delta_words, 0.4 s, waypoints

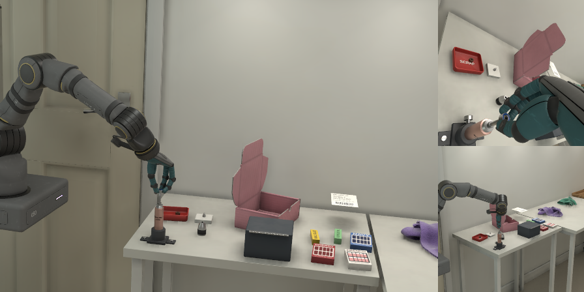R -124 522 1628, 0 100 0, 76 0 65, 7, tips 13 29 104, 20 48 105, 5 49 104. Camera 1428, 1 24 97, 100 -6 0

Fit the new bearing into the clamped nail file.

R down 4 away 1 close 7t500506498i499496499m500498499
